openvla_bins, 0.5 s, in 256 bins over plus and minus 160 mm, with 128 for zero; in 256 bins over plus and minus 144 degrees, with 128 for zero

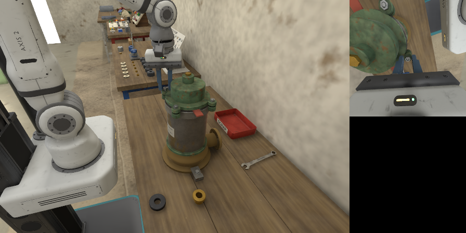R -33 -105 649, 2 81 58, -100 3 -1, 22. Base. Camera 582, -2 -82 -58

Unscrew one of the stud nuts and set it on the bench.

128 128 128 128 151 145 4 128 128 128
